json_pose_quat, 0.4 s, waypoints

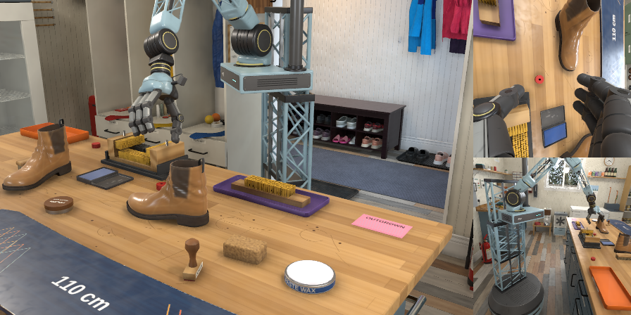R 528 634 169, 13 50 -85, 78 48 40, 97, tips 0 -66 176, 30 55 178, 0 55 178, -30 56 178. Base. Camera 648 2029 530, -23 -92 -31, -97 25 -1
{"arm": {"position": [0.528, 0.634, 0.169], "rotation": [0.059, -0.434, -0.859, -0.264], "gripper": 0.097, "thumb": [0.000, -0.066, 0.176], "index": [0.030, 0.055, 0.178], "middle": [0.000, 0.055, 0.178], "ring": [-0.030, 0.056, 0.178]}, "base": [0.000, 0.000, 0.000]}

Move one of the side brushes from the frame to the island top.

{"arm": {"position": [0.519, 0.573, 0.168], "rotation": [0.097, -0.743, -0.589, -0.302], "gripper": 0.075, "thumb": [0.000, -0.051, 0.175], "index": [0.030, 0.046, 0.178], "middle": [0.000, 0.046, 0.178], "ring": [-0.030, 0.046, 0.178]}}
